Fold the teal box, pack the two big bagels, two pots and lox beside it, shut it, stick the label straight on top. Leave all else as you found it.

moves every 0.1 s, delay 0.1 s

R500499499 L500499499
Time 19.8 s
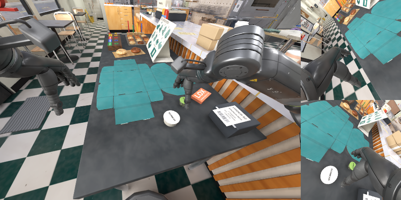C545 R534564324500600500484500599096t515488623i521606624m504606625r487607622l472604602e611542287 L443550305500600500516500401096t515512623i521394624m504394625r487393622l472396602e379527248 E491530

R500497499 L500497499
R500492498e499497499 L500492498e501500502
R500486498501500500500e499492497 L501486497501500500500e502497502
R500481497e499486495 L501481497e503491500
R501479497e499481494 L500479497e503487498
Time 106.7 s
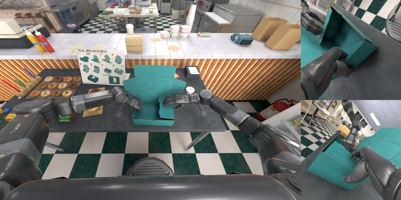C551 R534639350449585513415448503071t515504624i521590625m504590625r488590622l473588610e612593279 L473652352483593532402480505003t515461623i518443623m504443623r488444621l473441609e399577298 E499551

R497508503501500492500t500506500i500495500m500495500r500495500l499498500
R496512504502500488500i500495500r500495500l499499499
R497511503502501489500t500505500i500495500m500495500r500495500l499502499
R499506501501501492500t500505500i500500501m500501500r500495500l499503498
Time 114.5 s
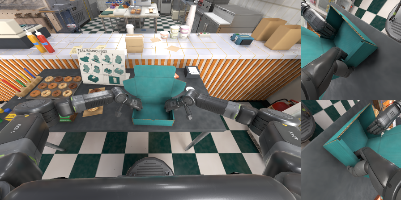C551 R538653352520593532402519504004t515541622i521560623m504560623r488559620l473575609e610582291 L473652353483593532402480505003t515461623i518443623m505443623r488444621l473441609e399577298 E499551

R502502499
hold
Ri499484494l500498500
hold
R501502498499500500500t503523488i499489496m500496498 L499503499500500500500t502476489i502513495m500506497r500502499
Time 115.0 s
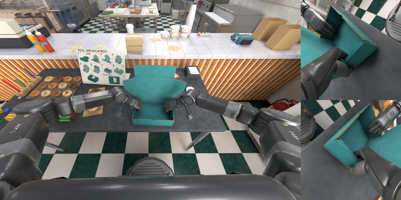C551 R539652351520593531402520504004t515542622i522561623m504560623r487559620l472573609e610582291 L473652352483593532402480505003t515461623i518443623m505443623r488444621l473441609e399577298 E499551

R502500498499500503500t501507497i499497499m500499499r500499500l500501500 L498500499500499497500t501493497i501504499m500502499r500501500
R502497498500500506500t500499500i500501500m500501500r500501500l500502500 L498497499499499494500t500501500i500499500m500499500r500499500l500499500
R503494498500500507500t500499500i500501500m500501500r500502500l500503500 L498494499499499492500t500501500i499499500m500499500r500498500l500498500
R502492499501500507500t500498500i500501500m500501500r500502500l500503500 L497492499500498492500t500501500i499498500m500498500r500498500l500497500
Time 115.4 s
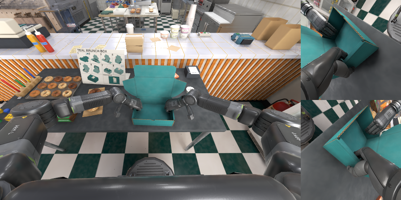C551 R539652350513594530401513503008t515540622i521563624m504562623r487561621l472574609e612582288 L473651352489594531401487505007t515464623i518441624m504441623r488442621l473440609e397578295 E499551

R502494499501500505500t500498500i500502500m500502500r500502500l500504500 Lt500502500i499498500m500498500r500498500l500497500
R501492498500500503500t500491501i500507501m500507501r500506500l500506500 L499491498500499497500t500508500i500493500m500493500r500492500l500492500
R503471495498502505500t500482502i500516501m500514501r501508500l500510500e510486496 L498471496498498495500t500515501i501484501m500486501r500485500l499487500
R505450492496506508500t500477501i500519501m500518501r500513501l500514499e518477491 L495450492496495492500t500519501i502481501m500484502r500481500l500484500
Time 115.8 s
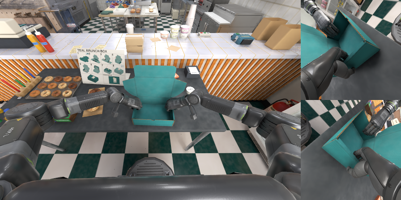C551 R540647350507595530400506504024t515531623i521571625m504570624r488567621l472582610e615580286 L473646351494595530400493502023t515471623i518433624m504433623r488434621l472432609e394577293 E499551

R512444487495513509500t500479501i500517501m500516501r500514501l500513498 L489444488494488491500t500519501i502480501m500483502r500487501l500485500
R519453483494519509500t500486500i500508500m500508500r500514500l500507498 L481452484493481491500t500513501i502488501m500488501r500488500l500487500
R526461482493526509500i500502500m500502500l500501500 L473461483493473492500t500508500i502496500l500492500
R527469483493528508500i500498500r500504500l500498501 L471469485493472493500i501501500m500498500
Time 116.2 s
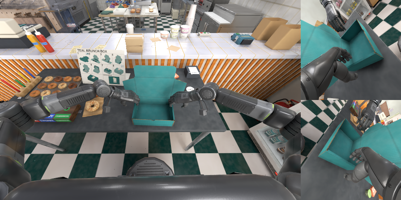C551 R547627344501598521404495528060t515510624i521586625m504585625r488584621l472594608e626570276 L466627346500598522403505478059t515490625i520414626m504416625r488416622l472414609e382569284 E499551

R518482489496519505500l501496501 L481482491495481495500
R507493496498508501500 L493493497498492498500
Rl500498500
Rl500497500
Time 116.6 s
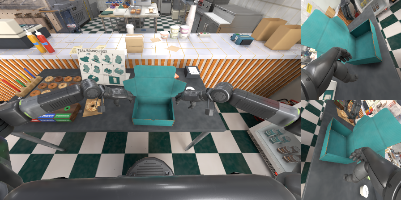C551 R551622341501599517411493545060t515510624i521584626m504584625r488585622l473589609e629567271 L461622344501598518408508461060t515491624i521416625m504416625r488415622l472413609e378566280 E499551

R499500500500500500500
hold
R504499497500503501500 L494500501500497500500t500497500i500503500m500503500r500503500l500503500
R521499495499515502500 L474505510499483499500t501494500m500501500
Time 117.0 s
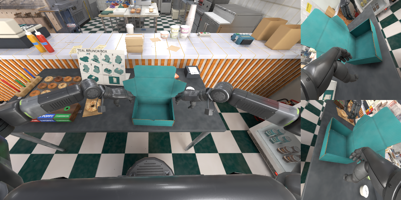C551 R552623341500599517411492546060t515510624i521584626m504584625r488585622l473587609e630567271 L461622344501598517409508460059t515490624i521416625m504416625r488415622l472414609e378566279 E499551

R538499492498528503500 L453510520498469497500t501484499i500507500m500504500
R547498491499533502500 L442512524497462496500t500496500i500502500m500502500e487498479
R550498493501533501500 L439512524497461496500t500503500i500499500m500501500
R549499497502531502500 L438512523498461497500
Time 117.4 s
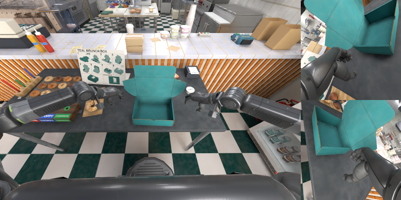C551 R566622339503599515433491574060t515510624i521584626m504584625r488585622l473587609e634562261 L443626351498599514432509427046t515481624i521421625m504419625r488418622l472416609e374566273 E499551

R548499501503530504500 L437513523498460497500t500505500
R543500503502529509500 L437513522497460497500
R537500502501527513500 L436513521497460497500
R522500501501518510500 L435514519497460497500
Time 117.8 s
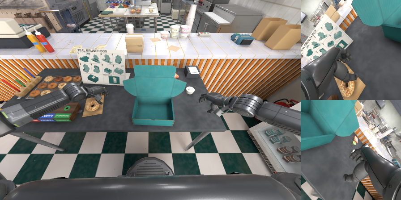C551 R586622339499599517474484595060t515510624i521584626m504584625r488585622l473587609e638554248 L414632361497600507487507401054t515487624i521418625m504419625r488418622l472416609e372568268 E499551

L436514517498461497500e504505505
R500500500 L436514516498461497500e506505509
L441513514498464497500
L464509508498477498500
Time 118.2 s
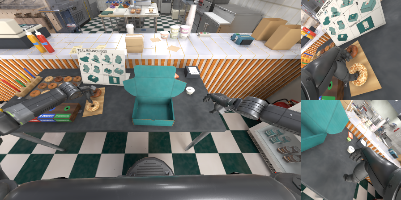C551 R588623339497598517480482596060t515510624i521584626m504584625r488585622l473587609e638553247 L389638367499600503539503408054t515487624i521418625m504419625r488418622l472416609e374571271 E499551

L486503503499490500500
hold
hold
hold
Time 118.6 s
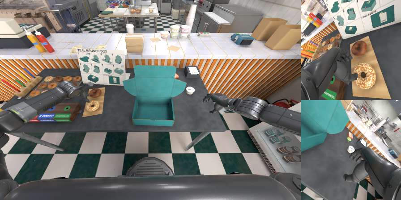C551 R588623339497598517480482596060t515510624i521584626m504584625r488585622l473587609e638553247 L385639368499600502547502412054t515487624i521418625m504419625r488418622l472416609e375571272 E499551

hold
hold
R499499500 L501500500
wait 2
L500499500
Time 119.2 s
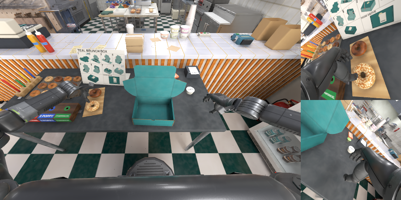C551 R588623339497598517480482596060t515510624i521584626m504584625r488585622l473587609e638553247 L386639368499600502547502412054t515487624i521418625m504419625r488418622l472416609e375572272 E499551

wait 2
L501511500
L502529501
L502540500
L501538500
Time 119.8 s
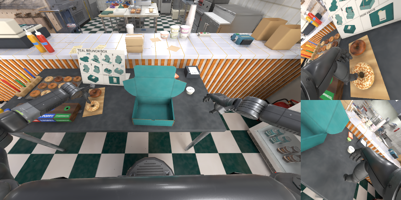C551 R588623340497598517480482596060t515510624i521584626m504584625r488585622l473587609e638553247 L386646369499600502547502412054t515488624i521418625m504419625r488418622l472416609e377576274 E499551

L500525500
R500499499 L500511500
hold
hold
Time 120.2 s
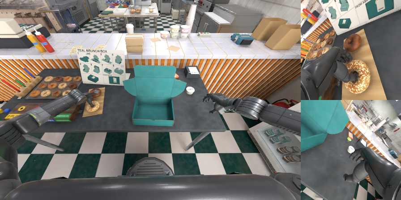C551 R588623339497598517480482596060t515510624i521584626m504584625r488585622l473587609e638553247 L386655369499600502547502412054t515487624i521418625m504419625r488418622l472416609e379579274 E499551

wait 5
Lt500496500i500503500m500504500r500503500l500503500
Lt500495500i500505500m500505500r500505500l500505500
Lt500495500m500505500r500505500
Lt500496500i500505500m500505500r500505500l500505500
